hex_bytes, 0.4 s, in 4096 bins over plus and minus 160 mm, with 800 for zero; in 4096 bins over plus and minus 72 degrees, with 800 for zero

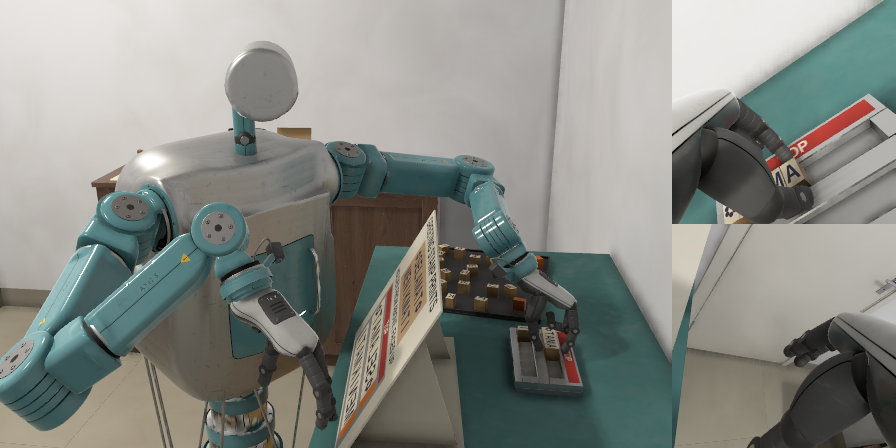R -65 473 732, 0 100 0, 71 0 -71, 96, tips 15 -12 123, 21 106 124, 4 106 125. L 372 612 1088, -4 98 -21, -98 0 18, 16, tips 15 -25 124, 15 -69 125, 7 -43 66. Base. Camera 650, -1 32 95, 100 3 0

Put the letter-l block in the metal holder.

80080080080080080000080080080080080080080080080082080A6F87F4800837D268008008008007F2800801804825800800800
